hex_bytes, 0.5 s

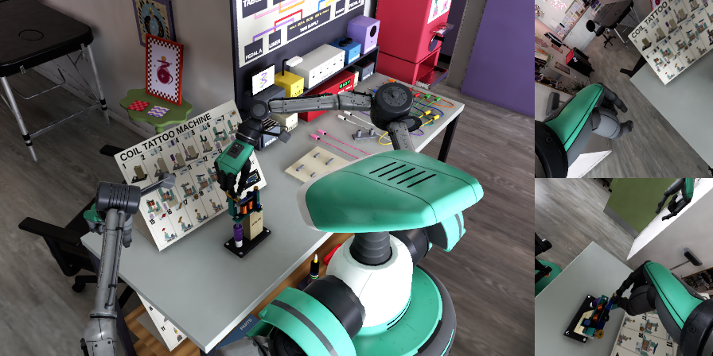R -82 840 935, -1 100 -4, -65 -4 -76, 2, tips 14 34 124, 16 58 126, 7 45 72, -10 41 65, -21 40 57. L -307 751 694, 0 100 0, 61 0 -79, 10, tips 15 -29 124, 15 -64 126, 7 -44 74, -10 -40 66, -21 -39 59. Base. Camera 1950, 0 65 76, 100 0 0

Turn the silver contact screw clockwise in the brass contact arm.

800800800800800800E9C76577282585F88A81A800800800800800800800800800800800800800800800E77800800800800800800800800800800800800800800800800800800
